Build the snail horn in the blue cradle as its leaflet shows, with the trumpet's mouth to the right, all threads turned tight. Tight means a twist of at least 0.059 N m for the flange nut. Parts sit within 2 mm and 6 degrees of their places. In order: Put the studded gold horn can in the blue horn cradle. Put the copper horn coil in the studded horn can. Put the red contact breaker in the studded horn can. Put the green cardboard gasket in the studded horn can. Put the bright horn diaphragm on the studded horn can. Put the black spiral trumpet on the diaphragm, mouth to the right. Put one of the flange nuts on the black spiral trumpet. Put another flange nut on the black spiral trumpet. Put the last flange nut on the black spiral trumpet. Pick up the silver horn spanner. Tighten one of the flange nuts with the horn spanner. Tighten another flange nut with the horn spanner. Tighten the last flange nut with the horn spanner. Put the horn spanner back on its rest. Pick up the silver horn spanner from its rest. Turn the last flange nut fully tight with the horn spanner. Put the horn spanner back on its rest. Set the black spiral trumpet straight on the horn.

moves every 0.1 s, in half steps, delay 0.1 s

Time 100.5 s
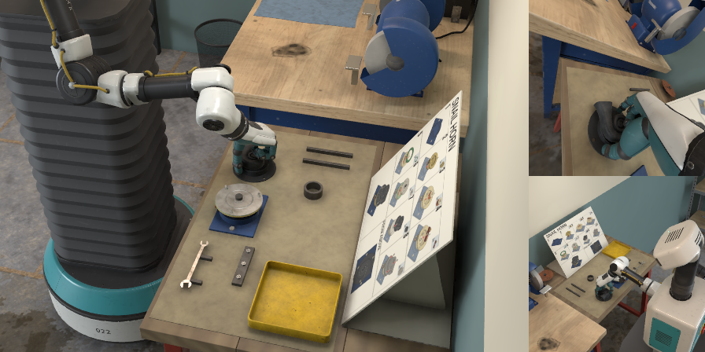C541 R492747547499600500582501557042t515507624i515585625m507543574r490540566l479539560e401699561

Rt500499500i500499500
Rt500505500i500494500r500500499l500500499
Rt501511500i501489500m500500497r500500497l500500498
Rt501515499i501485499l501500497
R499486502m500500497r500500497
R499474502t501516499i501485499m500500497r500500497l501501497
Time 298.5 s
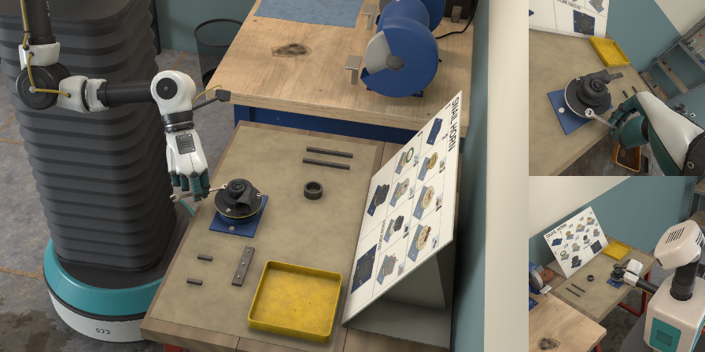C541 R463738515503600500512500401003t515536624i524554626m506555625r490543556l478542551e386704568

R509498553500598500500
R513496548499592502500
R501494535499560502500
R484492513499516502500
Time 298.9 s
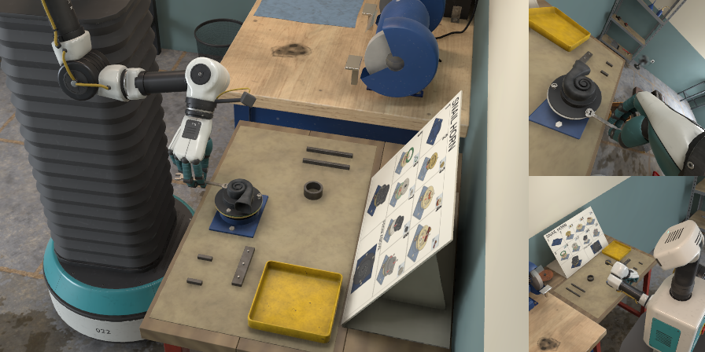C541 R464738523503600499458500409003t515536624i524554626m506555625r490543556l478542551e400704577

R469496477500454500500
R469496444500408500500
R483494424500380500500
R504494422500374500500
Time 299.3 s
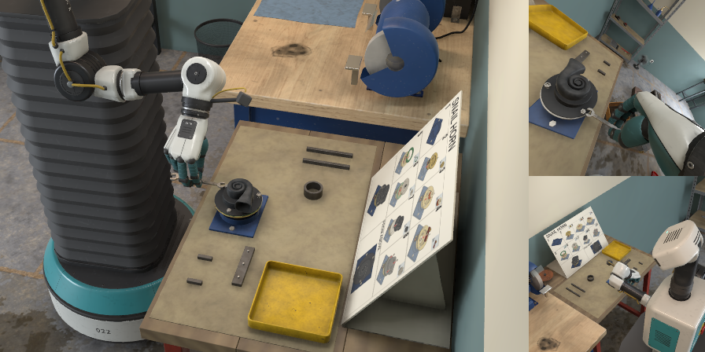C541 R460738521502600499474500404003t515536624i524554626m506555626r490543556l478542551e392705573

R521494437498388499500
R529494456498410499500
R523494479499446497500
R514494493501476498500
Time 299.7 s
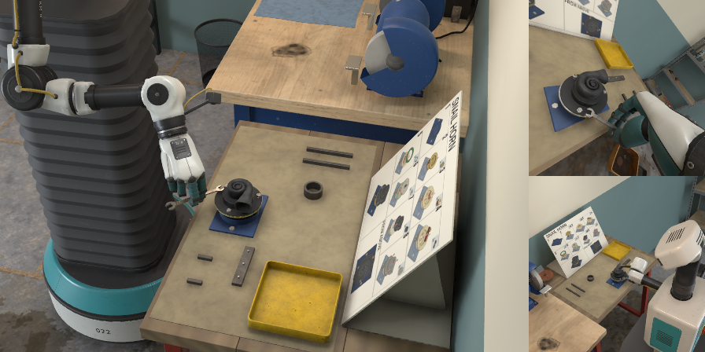C541 R463738507501600500549500413003t515536624i524554626m506555626r490543556l478542551e373696550

hold
hold
hold
hold
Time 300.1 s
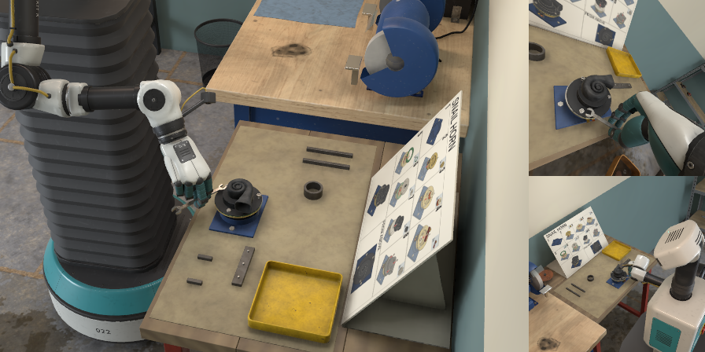C541 R464737507502600501554500416003t515536624i524554626m506555626r490543556l478542551e372696549

hold
hold
hold
hold
hold
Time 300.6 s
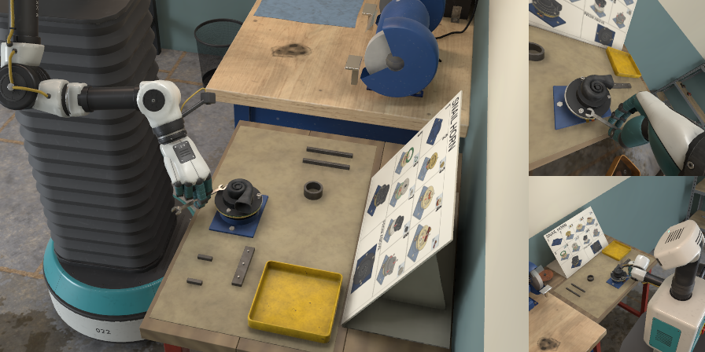C541 R464738507502600501553500415003t515536624i524554626m506555626r490543556l478542551e372695549

hold
hold
hold
hold
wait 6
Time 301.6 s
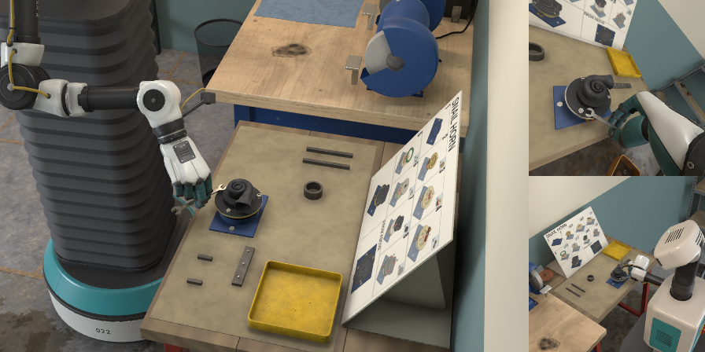C541 R464738507502600501553500415003t515536624i524554626m506555626r490543556l478542551e372695549

hold
hold
hold
hold
hold
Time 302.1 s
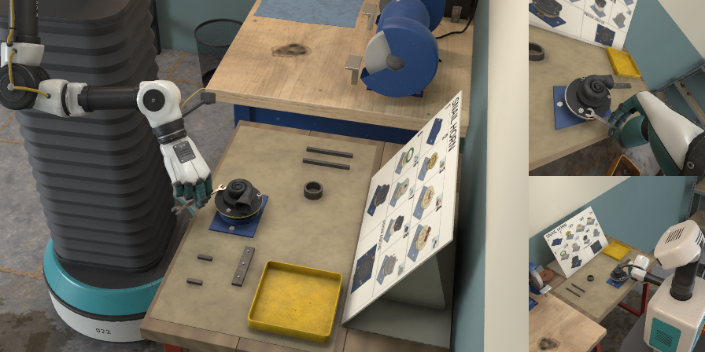C541 R464738507502600501553500415003t515536624i524554626m506555626r490543556l478542551e372695549

hold
hold
hold
Ri499495498m500495497
hold
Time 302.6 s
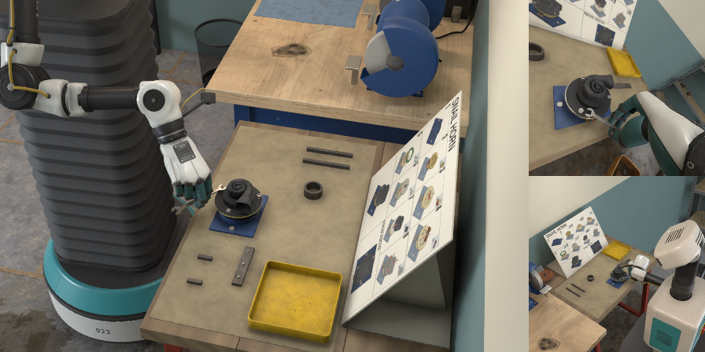C541 R464738507502600501553500415003t515536624i524554626m506555626r490543556l478542551e372695549

hold
R501498503496500505500
R502498505493502508500
R505498509
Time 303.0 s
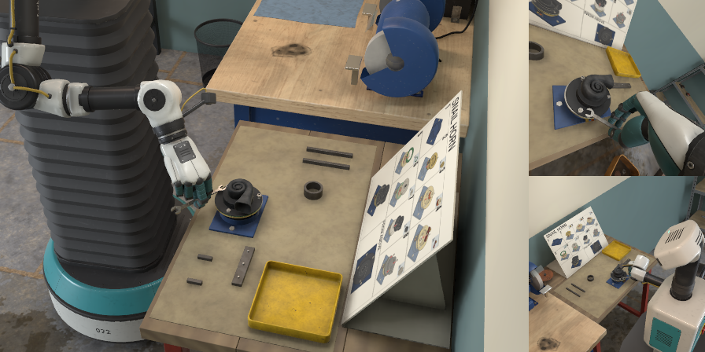C541 R464738507501600500553499415003t515536624i525553625m507554625r490543556l478542551e372696550

R508500512
R510500513499500502500t502511497
R509500515499504502500
R500498522500528500500
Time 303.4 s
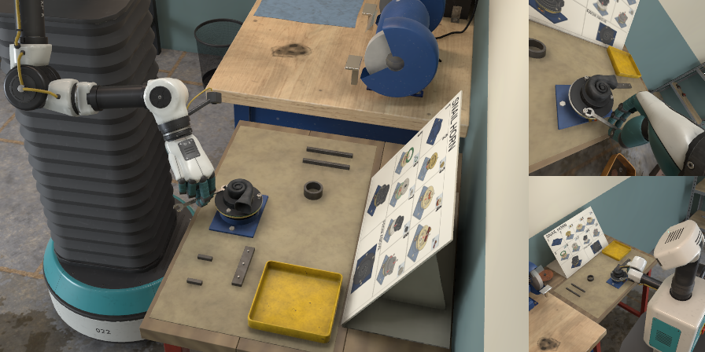C541 R465738508498600498553499415003t515536625i525554625m507554625r490543556l478542551e376698554

R489498532500558500500
R485496542500580500500
R488496547499586502500
R496496548499588502500
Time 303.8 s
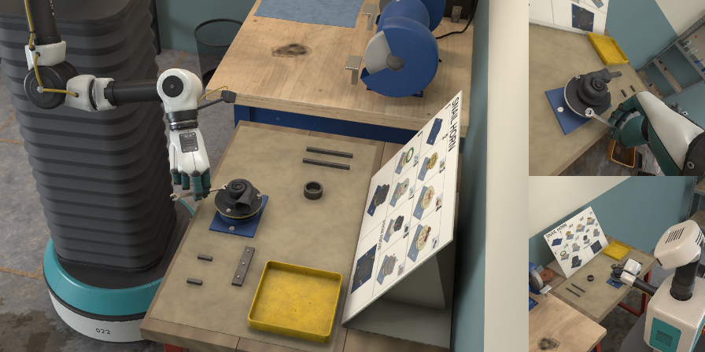C541 R463738514498600499518499402003t515536625i525554625m507554625r490543556l478542551e383703563

R500498548500588500500
R510498545500588500500
R513498542500582500500
R503494531499554502500
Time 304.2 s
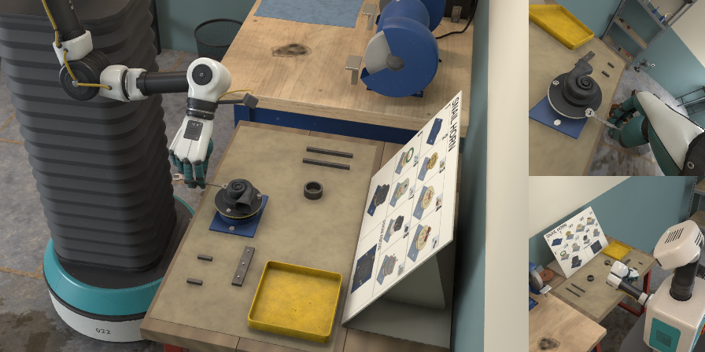C541 R464738522498600500463499407003t515536625i525554625m507555625r490543556l478542551e399704575

R484494513499516502500
R470494479501460503500
R467494448502412501500
R482494428500382500500
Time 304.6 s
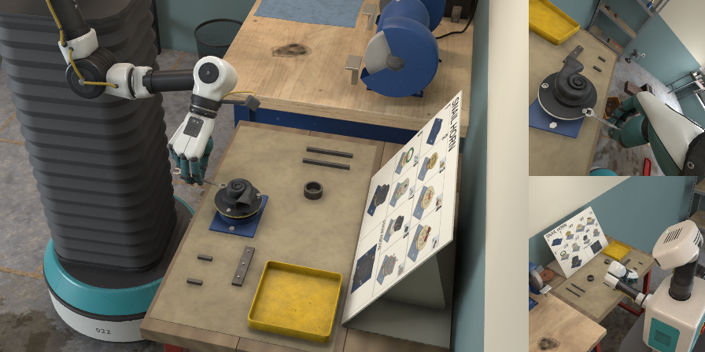C541 R461738523497600500462499407003t516536625i525554625m507555625r490543556l478542551e401704576

R501494423498374499500
R520494435498386499500
R529494456501408498500
R524496477501444498500
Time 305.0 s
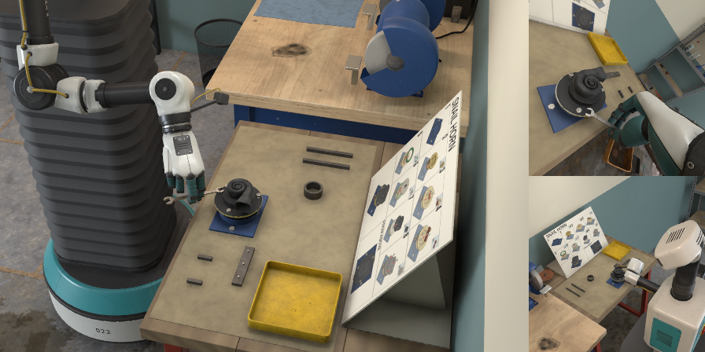C541 R461738509497600498537499407003t516536625i525554625m507555625r490543556l478542551e379701559

hold
R504496501
hold
hold
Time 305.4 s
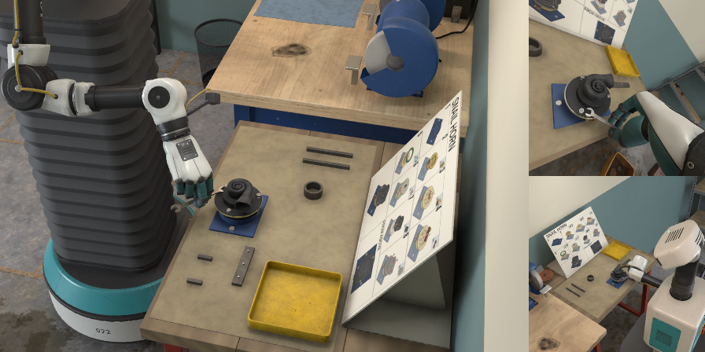C541 R464737507498600498552499415003t516536625i525554625m507555625r490543556l478542551e375697552

hold
hold
R501498503501496498500
R503498503503494497500
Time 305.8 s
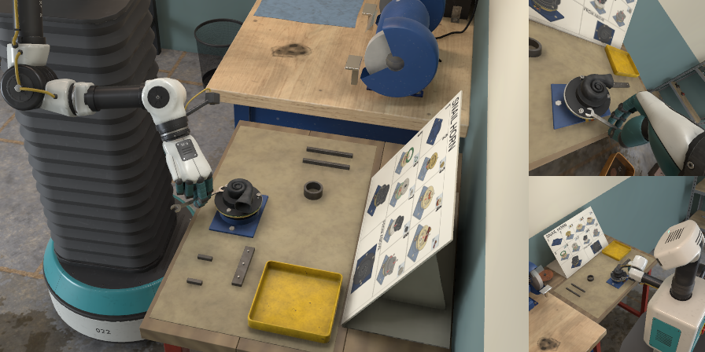C541 R464737507498600498552499415003t516536625i525554625m507555625r490543556l478542551e375697552

R504500506
R508500507
R508500512
R508498516500506500500
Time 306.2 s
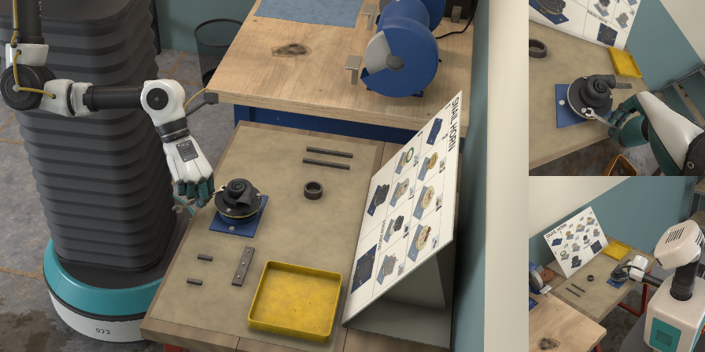C541 R465738508499600499554500416003t516536625i525554625m507555625r490543556l478542551e374697552

R499498530500538500500
R486498540500574500500
R484498552500598500500
R490496556500604500500
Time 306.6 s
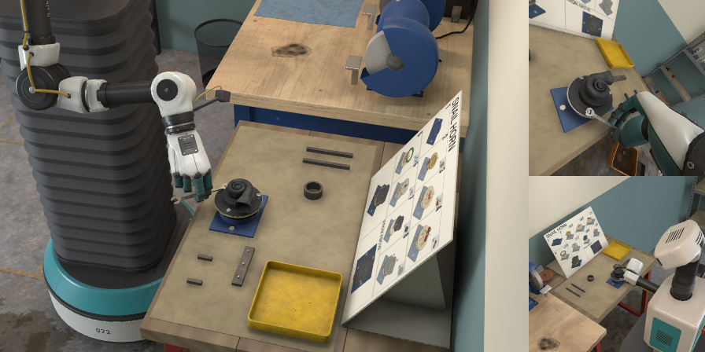C541 R464738513500600500527500404003t516536625i525554625m507555625r490543556l478542551e380701560

R501498556499604502500
R507498552499598502500
R497496535499564502500
R482492512500518500500
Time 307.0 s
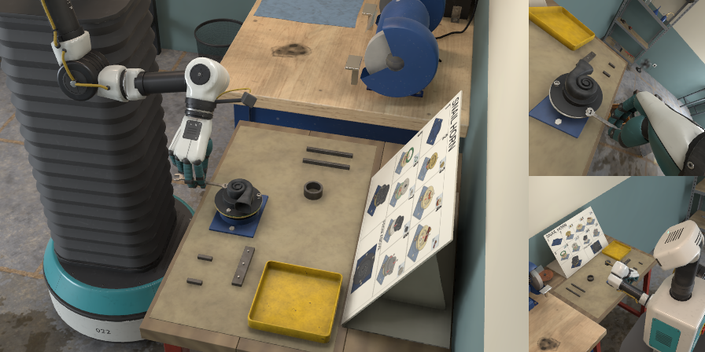C541 R464738523500600500464500407003t516536625i525554626m507554625r490543556l478542551e397705575

R473494472502456501500
R476494441502408501500
R492494423499378502500
R513494425498374499500
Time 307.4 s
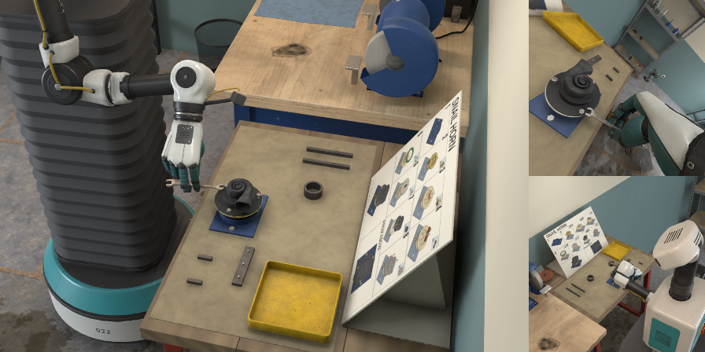C541 R460738516499600501495501400003t516536625i525554626m507554625r490543556l478542551e390705570

R530494441498388499500
R535494460499410497500
R527494481501446498500
R513494494501476498500
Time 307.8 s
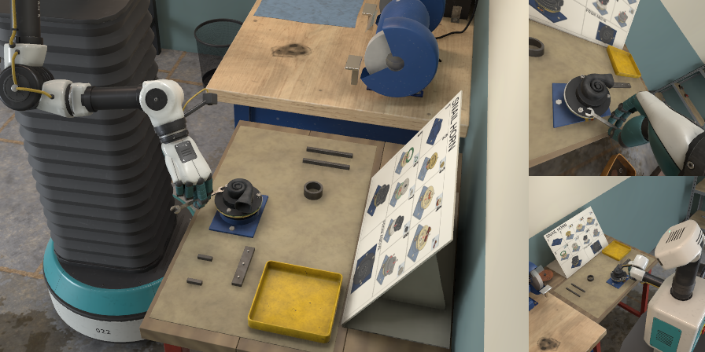C541 R464738506499600499559500419003t516536625i525554626m507554625r490543556l478542551e374696550

R504496501
hold
hold
hold
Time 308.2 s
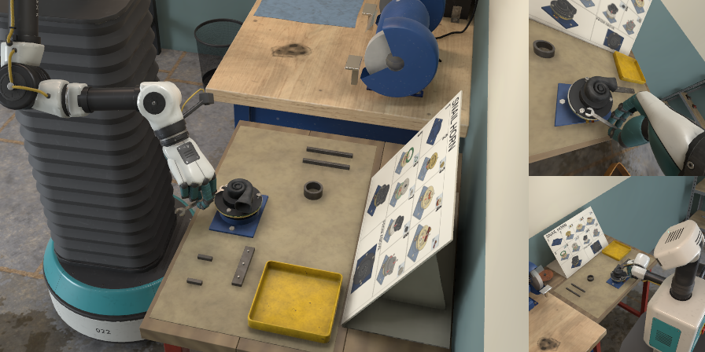C541 R465737505499600500563500422003t516536625i525554626m507554625r490543556l478542551e373694547

hold
R503500503501498498500
R507502509501496496500t501512496m499496499
R510502513
R508500518501502498500
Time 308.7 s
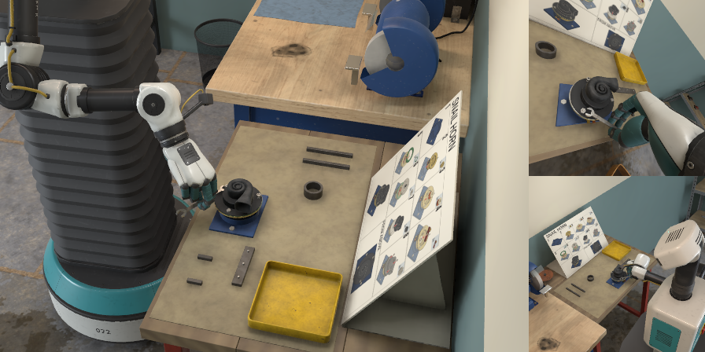C541 R466738506501600500564500423003t515536624i525554626m506555626r490543556l478542551e372694548

R496498526500534500500
R483498536500566500500
R479498546500590500500
R482496549500596500500
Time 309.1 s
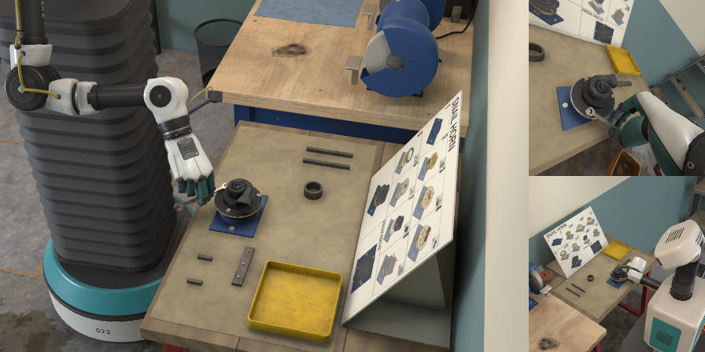C541 R464738511501600500542500409003t515537624i525554626m506555626r490543556l478542551e376699555

R492496553500598500500
R501498552499596502500
R509498553501596503500
R513496548501590503500
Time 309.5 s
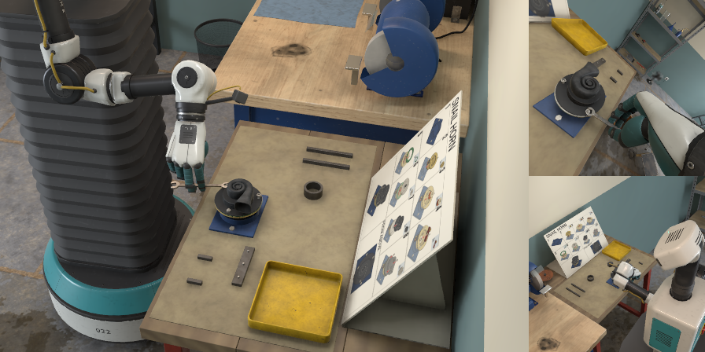C541 R463738520501600500481500402003t515537624i525554626m506555626r490543556l478542551e391705572

R501494535499558502500
R484494513499516502500
R469494477500456500500
R469494442500408500500
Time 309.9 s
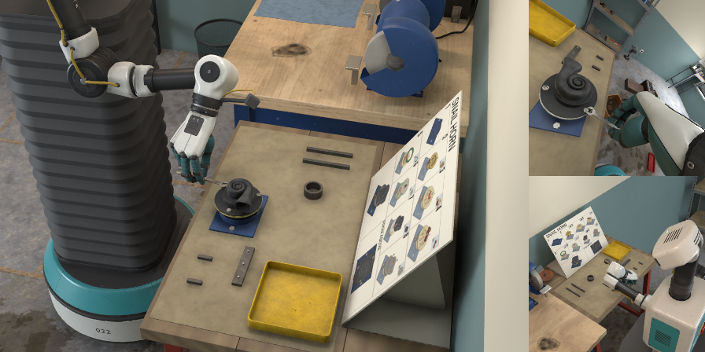C541 R462738525500600499453500412003t515537624i525554626m506555626r490543556l478542551e402704578

R484494422500378500500
R504494422500374500500t501510496m500495497
R523494438499388497500
R529494456499410497500
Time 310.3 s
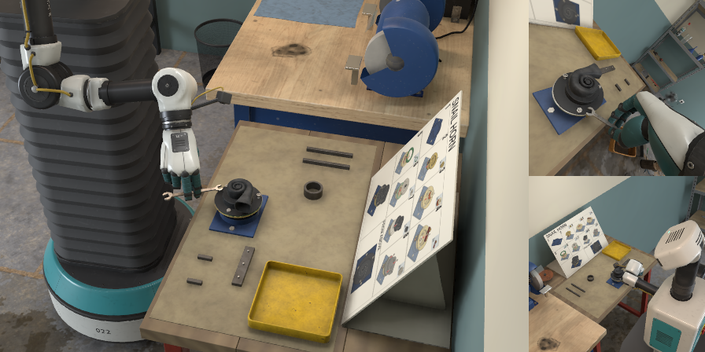C541 R460738511500600501525500403003t515536624i525554626m506555626r490543556l478542551e380702562

R523494479499446497500
hold
R504496501
hold
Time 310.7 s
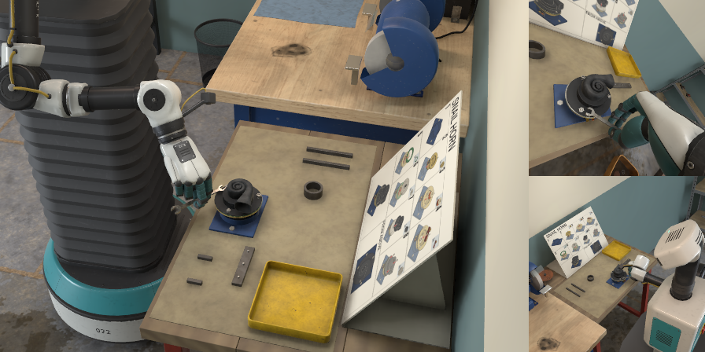C541 R464738507501600500554500416003t515536624i525554626m506555625r490543556l478542551e372696550

hold
hold
hold
R504498501497498501500
R505498504495496502500
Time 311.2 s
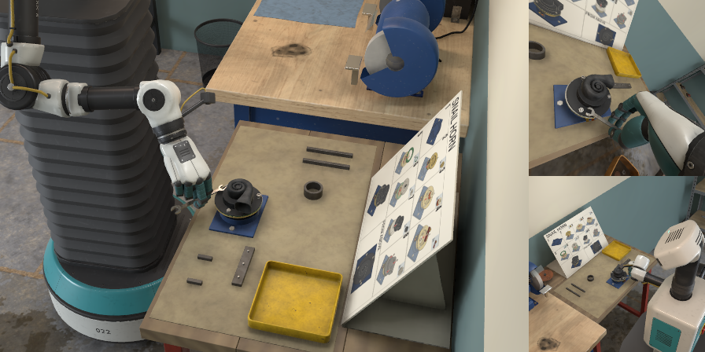C541 R464738507501600500554500416003t515536624i525554626m506555625r490543556l478542551e372696550

R508500507495496502500
R507502509
R510500513
R508498516500506500500
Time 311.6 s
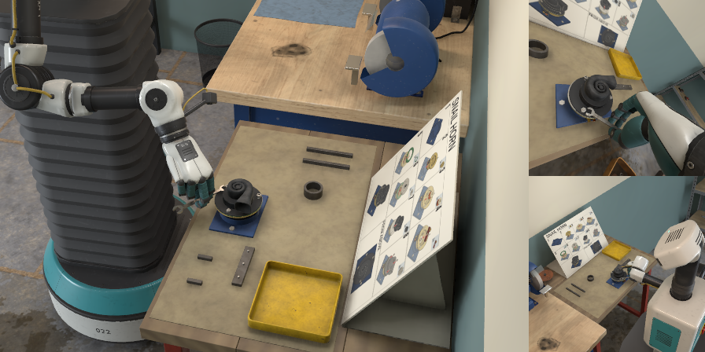C541 R465738507500600498556498417003t515536624i525554626m506555625r490543556l478542551e374697552

R498498527500538500500
R486498540500574500500
R484498552500598500500
R490496556500604500500
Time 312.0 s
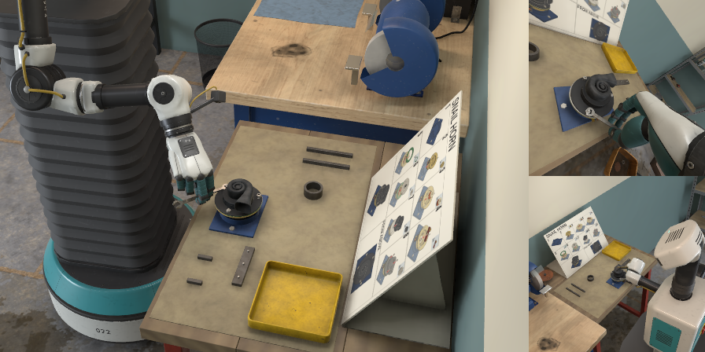C541 R464738511500600498537498407003t515536624i525554626m506555625r490543556l478542551e379702560

R503498557499606502500
R509498553499598502500
R498494536499564502500
R482492512499518502500
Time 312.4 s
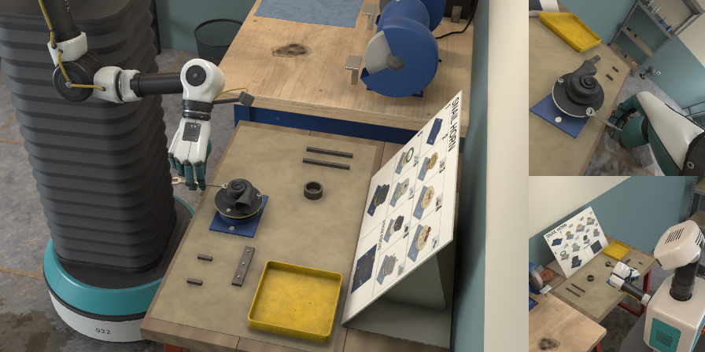C541 R464738522499600499472498404003t515536624i525554626m506555625r490543556l478542551e398705575

R472494474499456502500
R474494442500408500500
R492494423500380500500
R513494425500374500500
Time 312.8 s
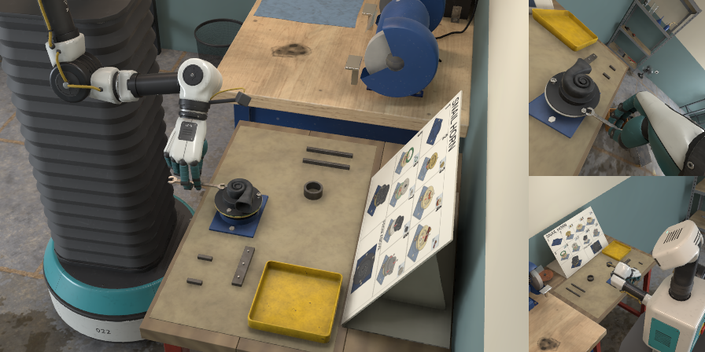C541 R460738518498600498487498401003t515536624i525554626m506555625r490543556l478542551e390705571

R530494441500388500500
R534494460499410497500
R525494480499446497500
hold
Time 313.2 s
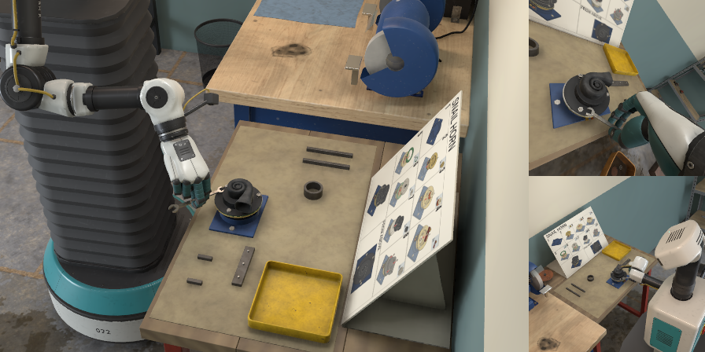C541 R464738506500600497560498420003t515536624i525554626m506555625r490543556l478542551e372695549

R504496501501494498500
hold
hold
Rt502510497i498494498m499494497
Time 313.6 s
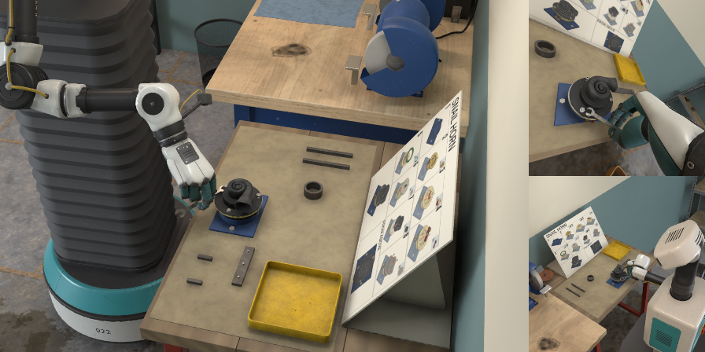C541 R465738505500600498564498423003t515536624i525554626m506555625r490543556l478542551e372694548

hold
R501496503
hold
R503500508498502499500
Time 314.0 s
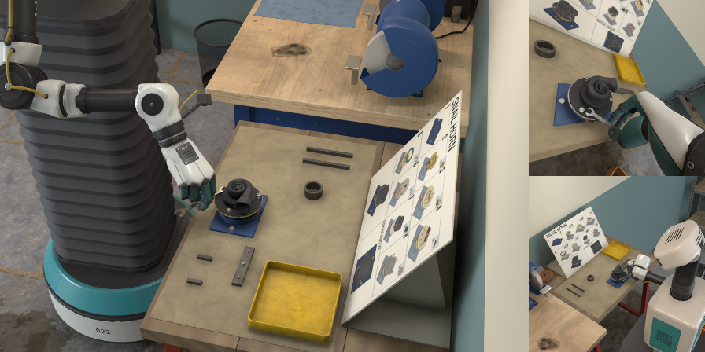C541 R465738505501600498564498423003t516536624i524554626m506554625r490543556l478542551e371694548

R506502511
R508502516
R505498519500510500500
R493498527500542500500
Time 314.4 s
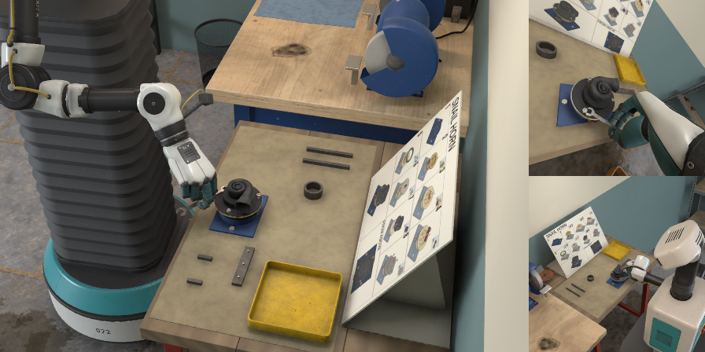C541 R466738507501600497563497423003t516536624i524554626m505554625r490543556l478542551e373697551

R482498538500574500500
R481498546500592500500
R486498550500596500500t501511497m500496498
R494498552500596500500
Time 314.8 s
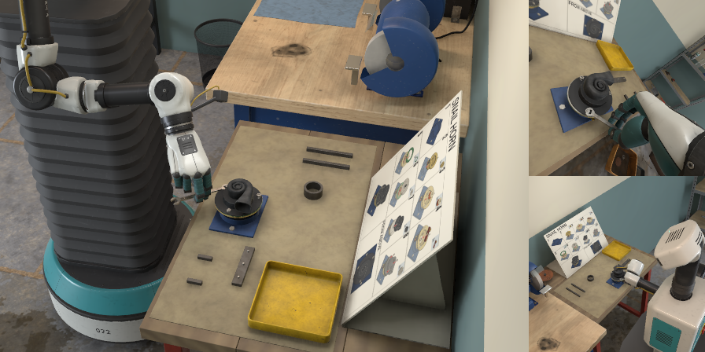C541 R464738512500600497530497405003t515536624i524554626m505554625r490543556l478542551e380703562

R502498553499598502500
R512498550499596502500
R512496544499584502500
R499494530
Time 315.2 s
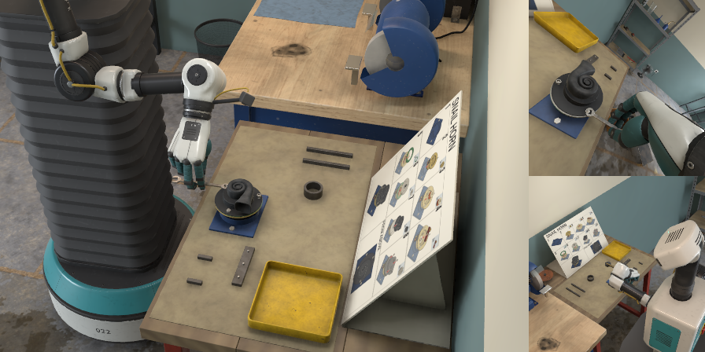C541 R463738522499600497469497405003t515536624i524554626m506555625r490543556l478542551e398705576

R481492505501504503500
R467494469502444501500
R470494440500402500500
R486494423500376500500
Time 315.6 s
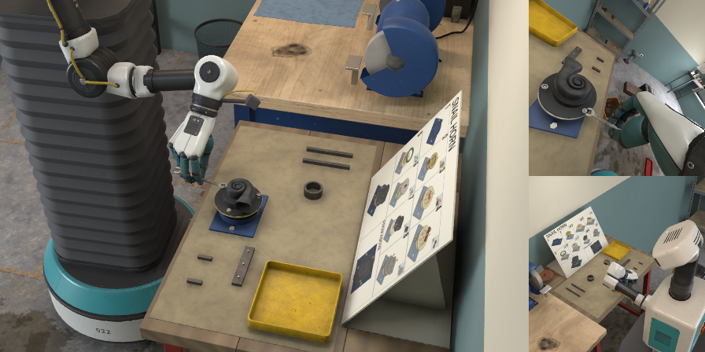C541 R462738523498600498460497408003t515536624i524554626m506555625r490543556l478542551e399705577

R507494425498376499500
R522494440498390499500
R526496461499416497500
R522494483501452498500
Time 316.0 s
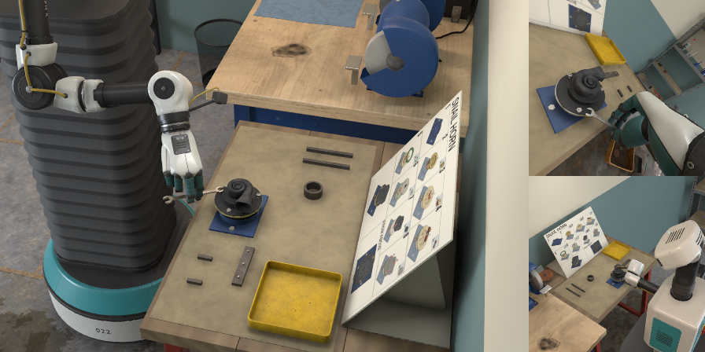C541 R461738509499600497535497406003t515536624i524554626m506555625r490543556l478542551e376700558

hold
R504496501
hold
hold
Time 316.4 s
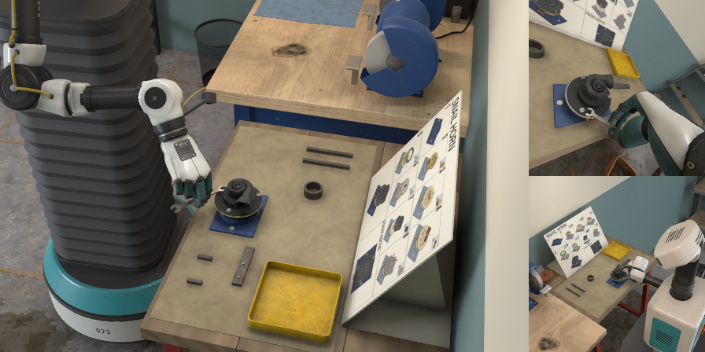C541 R464737507501600497554497416003t515536624i524554626m506555625r490543556l478542551e373697551

hold
hold
hold
R505500504503496499500
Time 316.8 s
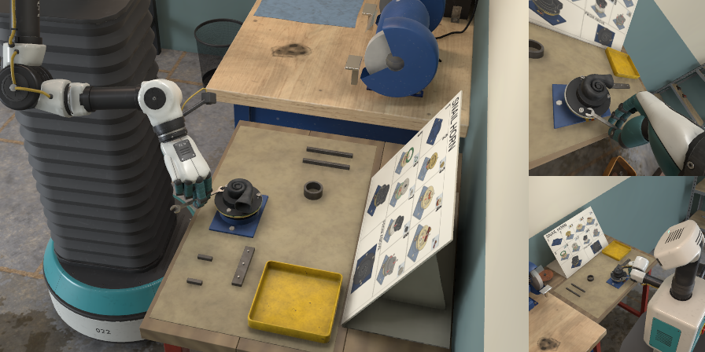C541 R464738507501600497554497416003t515536624i524554626m506555625r490543556l478542551e372697551

R510502508505494498500
R513502512503494499500
R511500515500504500500
R498498527500536500500
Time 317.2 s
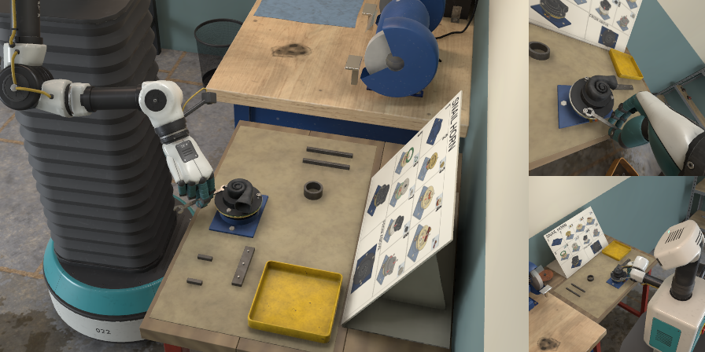C541 R465738508501600499556498417003t515536624i524554626m506555625r490543556l478542551e374697552

R486498540502574501500
R484496552500598500500
R490496556500604500500
R500498558500606500500
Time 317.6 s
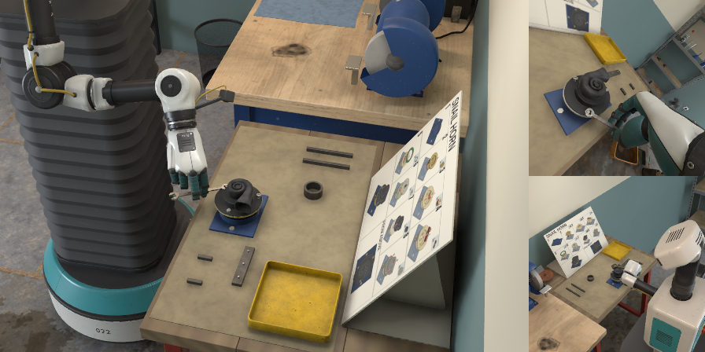C541 R463738515501600499513499401003t515536624i524554626m506555625r490543556l478542551e382703564

R506498554499600502500
R498494536499564502500
R485492511499518502500
R473492472500456500500
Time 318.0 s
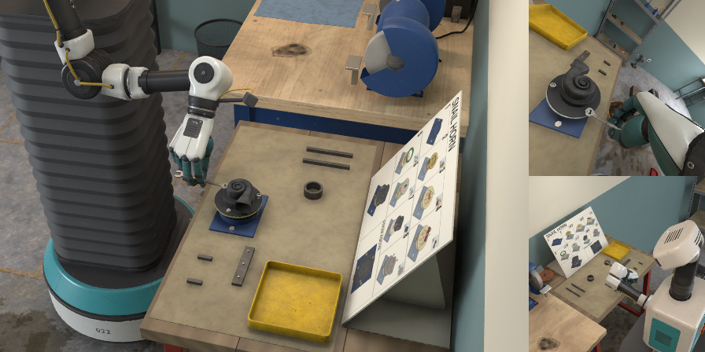C541 R463738523501600498461498408003t515536624i524554626m506555625r490543556l478542551e399705577

R476494441500406500500
R492494423500378500500
R513494425500374500500
R530492443500390500500
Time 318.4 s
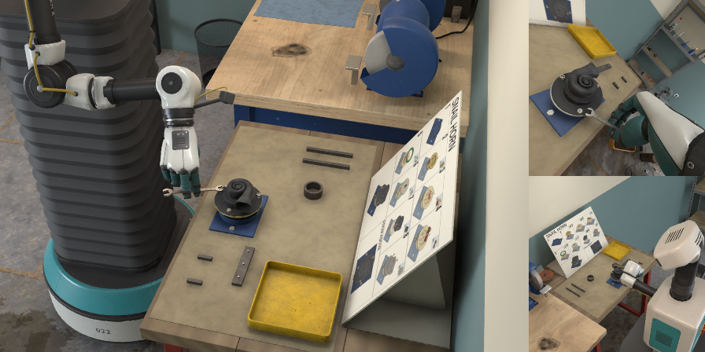C541 R460738512501600499518499402003t515536624i524554626m506555625r490543556l478542551e382703565

R535494462498410499500
R526494483499446497500
R513496494
hold
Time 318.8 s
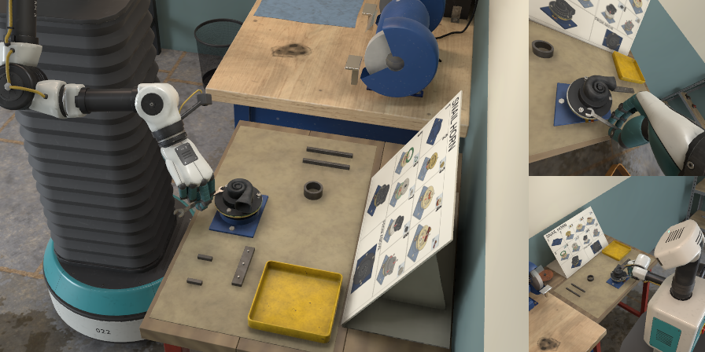C541 R465738505501600499564499423003t515536624i524554626m506555625r490543556l478542551e371694547

hold
hold
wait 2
R505500504500498500500
R507504509501496498500
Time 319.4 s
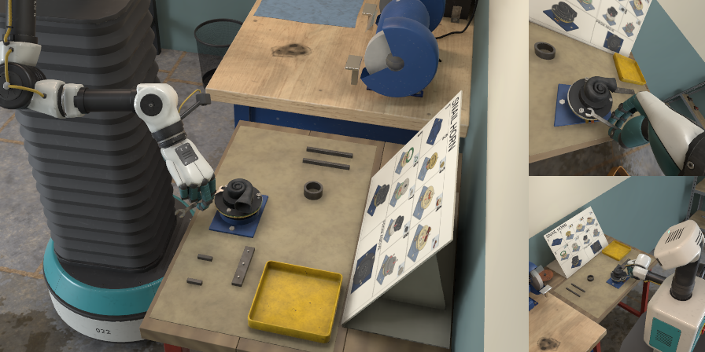C541 R465738505502600499564498423003t515536624i524554626m506555625r490543556l478542551e371694547

R512504513501496498500
R508500518500504500500t500510497i498493498
R496496526500534500500
R481498536500568500500
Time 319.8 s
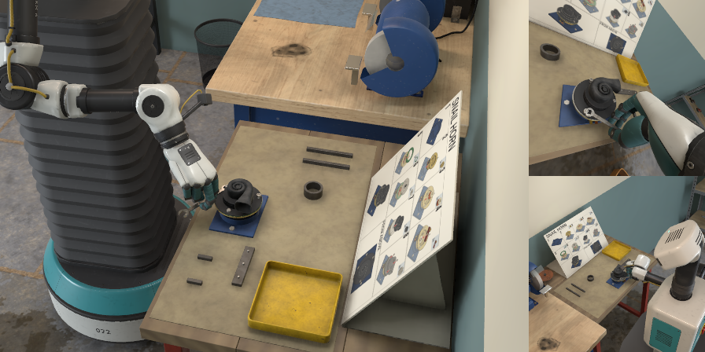C541 R467739507502600500565498424003t515536624i524554626m506555625r490543556l478542551e372695549

R478498545500590500500
R484498552500598500500
R492498553499598502500
R500498554499598502500
